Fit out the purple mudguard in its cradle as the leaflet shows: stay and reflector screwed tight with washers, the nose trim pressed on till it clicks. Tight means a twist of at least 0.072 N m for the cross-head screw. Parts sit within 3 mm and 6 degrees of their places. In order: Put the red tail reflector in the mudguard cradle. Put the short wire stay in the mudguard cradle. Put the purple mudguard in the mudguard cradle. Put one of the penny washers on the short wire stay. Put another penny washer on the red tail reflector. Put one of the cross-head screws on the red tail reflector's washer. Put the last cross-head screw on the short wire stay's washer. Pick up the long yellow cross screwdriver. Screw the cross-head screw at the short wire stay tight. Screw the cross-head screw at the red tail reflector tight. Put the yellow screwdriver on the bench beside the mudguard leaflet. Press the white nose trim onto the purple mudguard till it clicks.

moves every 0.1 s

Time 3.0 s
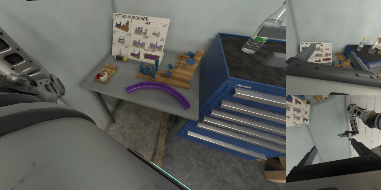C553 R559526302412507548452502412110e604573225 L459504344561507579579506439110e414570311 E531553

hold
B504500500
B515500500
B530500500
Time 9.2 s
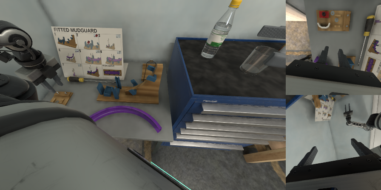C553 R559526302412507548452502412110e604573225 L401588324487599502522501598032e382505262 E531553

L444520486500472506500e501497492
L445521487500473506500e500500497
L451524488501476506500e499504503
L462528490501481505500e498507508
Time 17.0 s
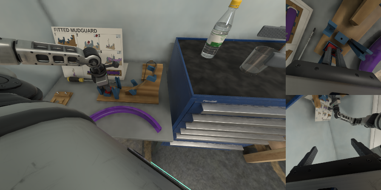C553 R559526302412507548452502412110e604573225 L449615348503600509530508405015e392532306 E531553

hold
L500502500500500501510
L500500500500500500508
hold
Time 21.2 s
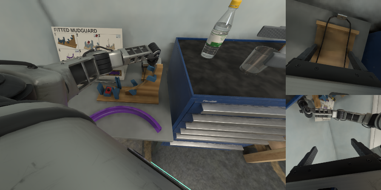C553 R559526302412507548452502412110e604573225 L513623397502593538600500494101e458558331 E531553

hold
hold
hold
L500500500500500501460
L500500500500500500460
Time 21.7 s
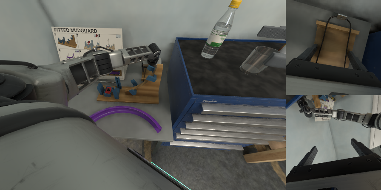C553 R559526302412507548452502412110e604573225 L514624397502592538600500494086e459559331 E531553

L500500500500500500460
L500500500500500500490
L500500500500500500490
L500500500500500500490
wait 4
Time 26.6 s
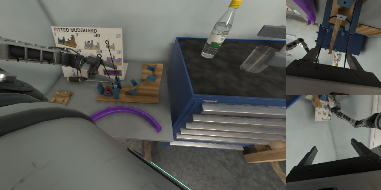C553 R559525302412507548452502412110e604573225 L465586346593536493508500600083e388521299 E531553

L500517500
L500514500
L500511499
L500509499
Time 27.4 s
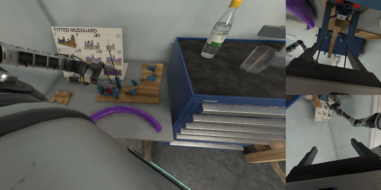C553 R559525302412507548452502412110e604573225 L465593346593535493507500600098e389526302 E531553

hold
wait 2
R496506500498500497460
R490514500496501494460 L499499500
R482526501492502489460 L497499500
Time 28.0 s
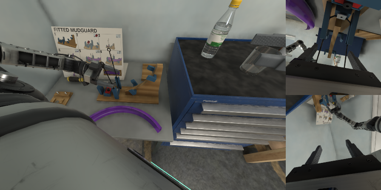C553 R556530302414515548452501413069e605572224 L464593346593535493507500600098e389525301 E531553

R475537501488502485460 L496499500
R470545501486503482467 L495499501
R467549500485503480500 L494498501
R467550500485503479500 L492497501
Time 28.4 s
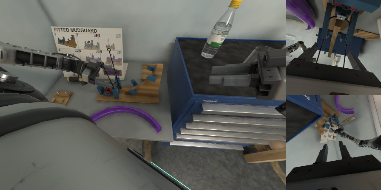C553 R542550303425548545448497415036e607569225 L462592346593536493507500600098e389525301 E531553

R468550499486504480500e494494522 L491497501
R469549499486504480500e489498527 L490496501
R469548499487504481500 L490496501
R469548500488504482500 L490497501
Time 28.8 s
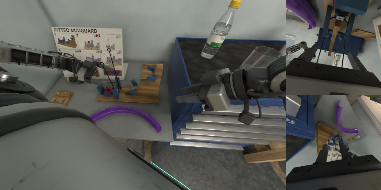C553 R528572302445576536442496419036e603567237 L458591347593536493507500600098e388523300 E531553

R470548499488504482500 L490497500
R470547499489504482500 L492497500
R470547499490504484500 L494497501
R474544499491503487500 L495498501
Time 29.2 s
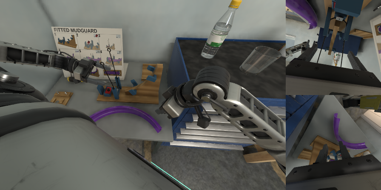C553 R515593302469592524436498423036e590569251 L454589347593536493507500600098e388522299 E531553

R479540499493503489500 L496499500
R488530500 L497499500
R496519500499500498500 L498499500
R500509499
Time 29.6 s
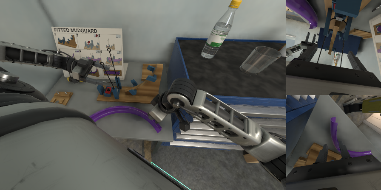C553 R511605302477595520435500424036e583571255 L453589347593536493507500600098e388521299 E531553

hold
hold
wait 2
R497506501
R495513503
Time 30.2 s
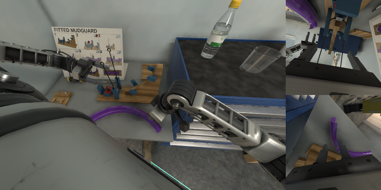C553 R510606302477595520435500424036e583572254 L453589347593536493507500600098e388521299 E531553

R493518504
R493520504
R494521504
R494520504
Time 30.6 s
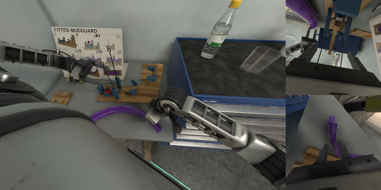C553 R507615304477595520435500424036e580575254 L453589347593536493507500600098e388521299 E531553

R495520504
R495520504
R496517504
R497514503
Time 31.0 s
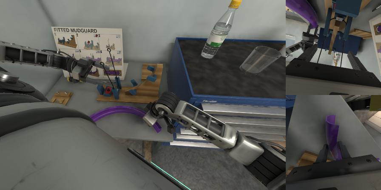C553 R505623305477595520435500424036e577577253 L453589347593536493507500600098e388521299 E531553

R498508501
hold
hold
R500500500500500500464
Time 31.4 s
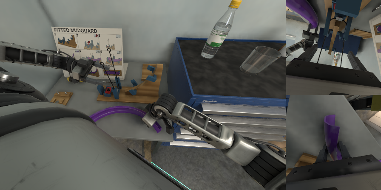C553 R504625306477595520435500424036e576578253 L453589347593536493507500600098e388521299 E531553

hold
hold
hold
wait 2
R500492500e500501499
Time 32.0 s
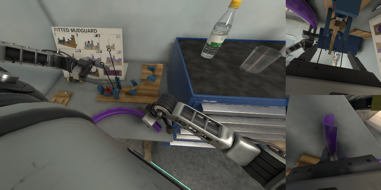C553 R504625306477595520435500424020e576578253 L453589347593536493507500600098e388521299 E531553

R500483500
R500473500
R501465501
R501455501500500501500
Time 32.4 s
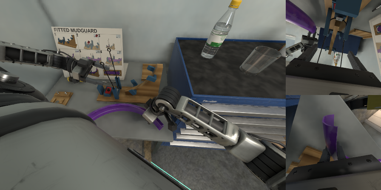C553 R505614306477595520435500424020e577575256 L453589347593535493507500600098e388521299 E531553

R503447500499501502500
R508444497496505505500
R512444495493509508500 L499500500500500500482
R516450492491512512500 L497498501501501502500
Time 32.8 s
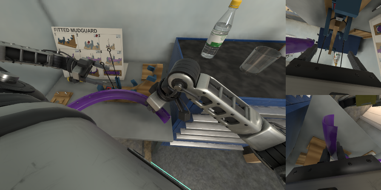C553 R508590305471594517430492429020e580567260 L453589347593535493507500600088e388521299 E531553

R519456491489514514500e520488496 L494496502503503504500
R519459490487515515500e522486494 L489491503505505506500
R518459491486515515500e524483493 L485487504507507509500
R516461491486514514500e520485494 L483486504509508511500
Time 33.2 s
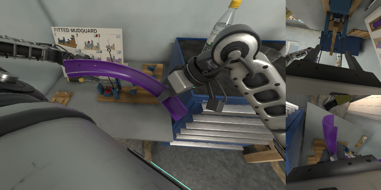C553 R516571300454589509421464450020e589561258 L448585348589545490515494599080e388518297 E531553

R515463491485514514500 L484485503509509511500
R514464492484513514500e512492494 L488483502508510511500
R513466493484512513500e516486493 L493483500508511512500e499491493
R510468493483512512500e514487494 L498483497508511512500
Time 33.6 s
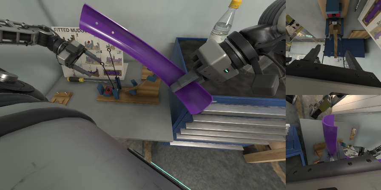C553 R522555297438578500424439478020e596556255 L443578349577561484531485594080e387513294 E531553

R508470493482512512500 L502482494508511511500
R506472494482511512500 L507481492507512511500
R504475495481510511500 L513481490506512510500
R501479496480509511500 L519481487506512510500
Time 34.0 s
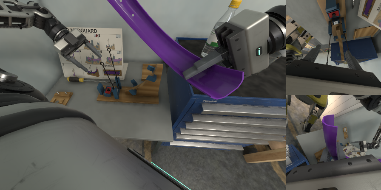C553 R525543294425565491434425510020e598553254 L446570346563575479550482585080e388508292 E531553

R498482497480509511500 L524480485506512510500
R494487498480508510500 L528481483505512510500
R490491500479507510500 L531482482504511509500
R484498501479506509500 L532484482503510507500e504513516
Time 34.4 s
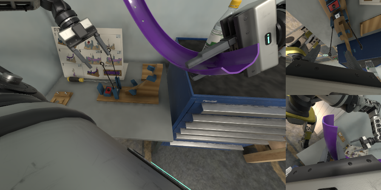C553 R523537293414548483449425542020e598555253 L458561339546585476567485573080e389507295 E531553

R480504503480505508500 L532485483503509506500e506513519
R475510504481503507500 L530486484502508505500e512495518
R473515506483503507500 L528487485501507505500
R475516506486503505500 L530487485502507504500
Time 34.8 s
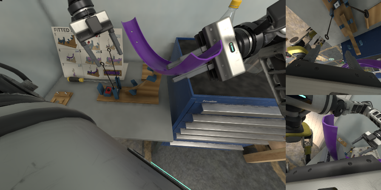C553 R512541295408532476460436566020e592562255 L471556331534590474577489563080e394505303 E531553

R481513504490502504500 L534487483502507504500
R488508503494501502500 L536486481501507504500
R495504501 L537487481501507503500
R499501500500500500500 L536488482501507503500e536471508
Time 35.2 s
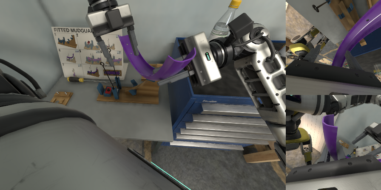C553 R506545296407526474463443573020e588565255 L486550323525593472584494554080e408488307 E531553

L536487482501506503500e538474507
L534488484501505503500e536479506
L529490486500505503500e529487507
L522492489500504502500e521495508
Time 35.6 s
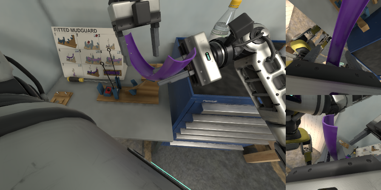C553 R506544296407526474463443573020e588565255 L500545316516594472589499546080e424479310 E531553

L514495493e512499507
L507497497500501500500e505501504
L503499499
hold
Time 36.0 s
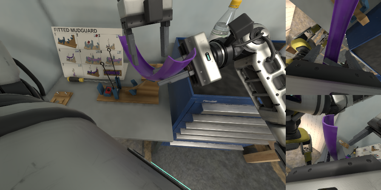C553 R507545296407526474463443573020e589565255 L505544314515595471590500544080e428479312 E531553

hold
hold
hold
L501504499501500500500
L502509498502501501500e502504505
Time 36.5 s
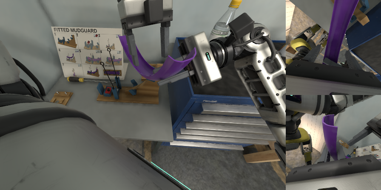C553 R507545296407526474463443573020e589565255 L505545314515595472590499544080e428479312 E531553

L503515497502501502500e504508510
L504519496502501502500e506509511
L503518495e505508509
L502515496501500501500e503506507
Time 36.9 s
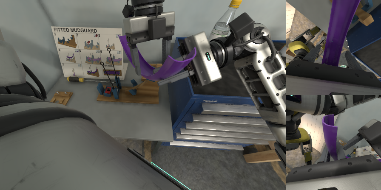C553 R507544296407526474463443573020e589565255 L506552312512596474590500543080e430482317 E531553

L501511497e502504505
L501508498
L501505499
hold
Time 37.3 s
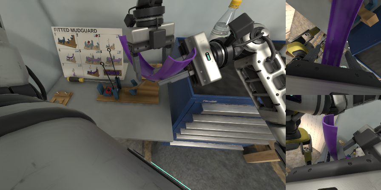C553 R507545296407526474463443573020e589565255 L507556311511596475590501543080e431484318 E531553

hold
L500500500500500500460
L500500500500500500460
L500500500500500500460
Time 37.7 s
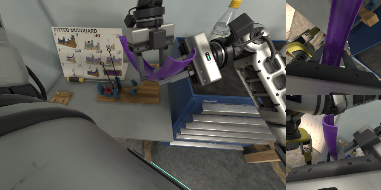C553 R507545296407526474463443573020e589565255 L507556311511596475590501543057e431484318 E531553

L500500500500500500490
L500500500500500500490
L500499500500500500490
hold
hold
L500500500
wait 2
R500500500500500500521
hold
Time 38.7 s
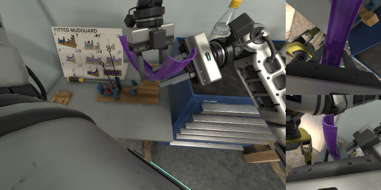C553 R507545296407526474463443573041e589565255 L507556311511596475590501543057e431483318 E531553

hold
hold
R503499501
R507498502
R516495504
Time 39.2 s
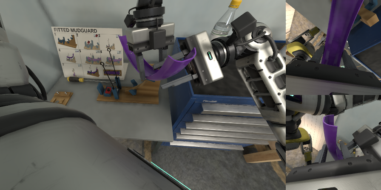C553 R508544297407526474463442573041e589565255 L507556311511596475590501543057e431484318 E531553

R526493507
R531491509e507493499
R532491509
R528492508 L500496501500499499500
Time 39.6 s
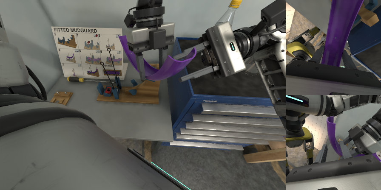C553 R521540300407526474464442573041e592561255 L507556311511596475590501543057e431484318 E531553

R520494505 L501490504500496498500
R510497502 L501480510499491497500
R503499501 L501468516498485495500
L504461522497480494500
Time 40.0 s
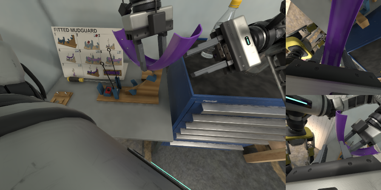C553 R526539302407526474464442573041e594559255 L507547315520595475583497555057e426483315 E531553

L509459526497477493500e489498493
L514465528497475493500
L519476529497474493500
L524489528496474492500
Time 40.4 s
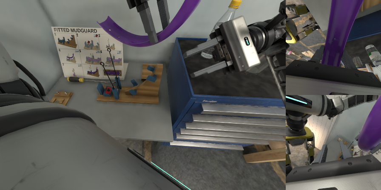C553 R526539302407526474463442573041e594559255 L513533327538591482557493582057e424481313 E531553

L528502526495474492500
L530515524494475492500
L532524521494477491500e515505511
L523531517494481492500
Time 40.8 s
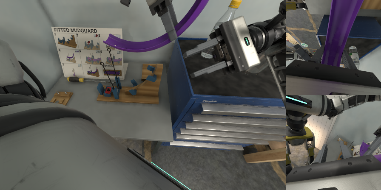C553 R526539302407526474463442573041e594559255 L526537338554584491521497598057e430481316 E531553

L506535513496486494500
L490534508498492496500
L479530504499497498500
R500500500 L473526502
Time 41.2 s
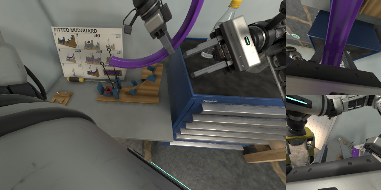C553 R526539302407526474463442573041e594559255 L524552342561579496507500600057e427486318 E531553

L471525502
L472525501
L472525501e477518498
L472524502e477520497
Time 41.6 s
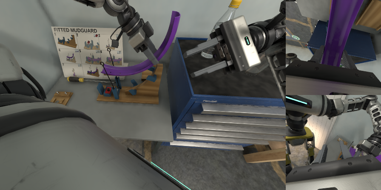C553 R526539302407526474463442573041e594559255 L511563343561579496507500600057e416493317 E531553

L472524502e478519496
L476521501e483516496
L483516501e488512497
L490509501
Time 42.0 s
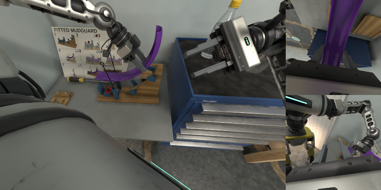C553 R526539302407526474463442573041e594559255 L501572344561579495507500600057e408501316 E531553

hold
hold
L500500500
hold
hold
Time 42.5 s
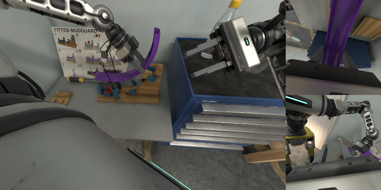C553 R526539302407526474463442573041e594559255 L500573344561579495507500600057e407502315 E531553

L499506500
L498513500499501499500
L497517501
L498519501499500499500
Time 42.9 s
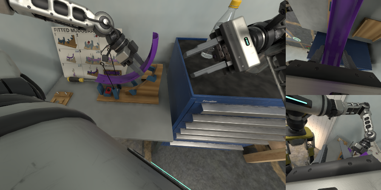C553 R526539302407526474463442573041e594559255 L499578344561579494508501600057e407504317 E531553

L499521500
L501520500
L504517500
L506514499
